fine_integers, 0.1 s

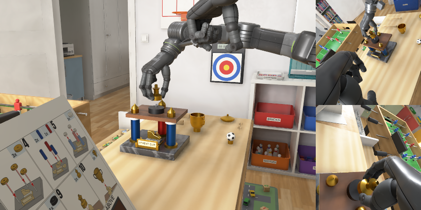R 559 -296 924, 0 0 -100, 87 49 0, 27, tips 15 25 124, 23 67 125, 6 67 125, -10 43 56, -22 42 51. L 448 24 1080, -12 -6 -99, -50 87 0, 28, tips 16 -17 107, 16 -76 108, 6 -44 74, -10 -40 66, -21 -39 60. Base. Camera 596 604 1125, -4 -97 -25, -100 5 0
55947,-29567,92440,15807,27114,17,2695,1498,2524,12388,2338,6726,12505,571,6711,12509,-975,4341,5555,-2183,4179,5056,44849,2370,107970,7750,-29070,469,2757,1595,-1724,10696,1609,-7605,10781,626,-4357,7393,-968,-3987,6614,-2113,-3878,5954,0,0,0

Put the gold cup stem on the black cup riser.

55944,-29576,92186,15696,27196,21,1235,1628,4482,11806,2207,5743,12234,565,5738,12183,-986,4367,5540,-2147,4181,5054,44881,2394,107946,7754,-29068,472,2750,1593,-1743,10698,1599,-7594,10779,628,-4358,7403,-973,-3982,6605,-2090,-3874,5958,17,-5,2
